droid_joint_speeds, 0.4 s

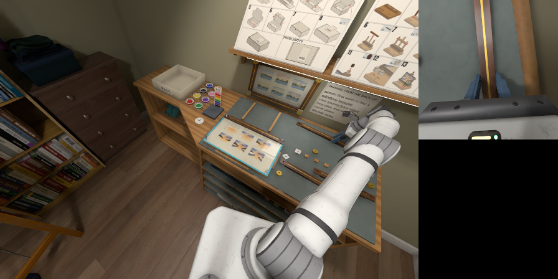R joints 32 74 36 16 73 78, 726 -347 845, 11 23 -97, 91 -41 0, 29. Torso joints 501. Base. Camera -4 173 1526, 59 19 -78, 30 -95 0

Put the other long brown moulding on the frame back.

[-0.07, -0.48, 0.80, 0.04, -0.35, -0.04, 0.81, 0.000, 0.000, 0.000, 0.000]
